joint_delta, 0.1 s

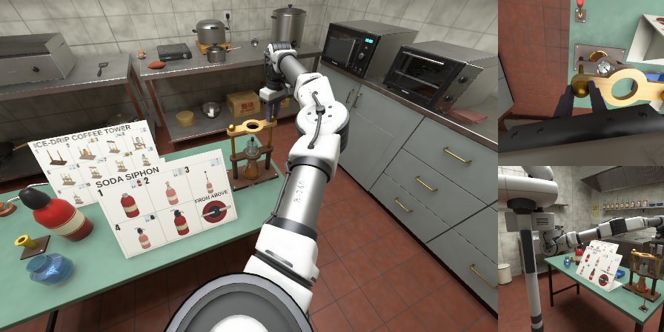R joints 38 108 -103 45 -69 93 152, 894 -182 1074, 0 0 -100, -56 83 0, 28. Torso joints 682. Base. Head -7 46. Camera 250 -10 1475, 69 -8 -72, -12 -99 0

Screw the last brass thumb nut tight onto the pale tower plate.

R499507483499516495611510 B500500500 E499500
